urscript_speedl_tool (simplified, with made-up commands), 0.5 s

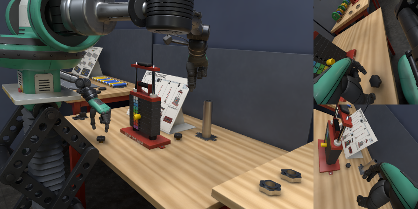R 135 185 982, 0 100 -2, 15 2 99, 44, tips 15 17 124, 24 76 125, 7 76 125, -10 40 66, -21 39 59. L -251 418 1148, -1 100 -1, -89 0 46, 36, tips 15 -12 124, 15 -82 126, 7 -44 74, -10 -40 66, -21 -39 59. Base. Camera 483, 0 25 97, 100 -2 0

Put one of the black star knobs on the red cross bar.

right: speedl(in_tool([0.000, 0.000, 0.000, 0.00, 0.00, 0.00]), a=5)
right: rq_move(138)
right: set_thumb([0.000, 0.000, 0.000])
right: set_index([0.000, 0.000, 0.000])
right: set_middle([0.000, 0.000, 0.000])
right: set_ring([0.000, 0.000, 0.000])
right: set_little([0.000, 0.000, 0.000])
left: speedl(in_tool([0.015, -0.014, 0.070, 0.00, 0.00, 0.00]), a=5)
left: rq_move(168)
left: set_thumb([0.000, -0.001, 0.000])
left: set_index([0.000, 0.001, 0.000])
left: set_middle([0.000, 0.002, 0.001])
left: set_ring([0.000, 0.000, 0.001])
left: set_little([-0.001, 0.000, 0.001])
set_base([0.000, 0.000, 0.000])
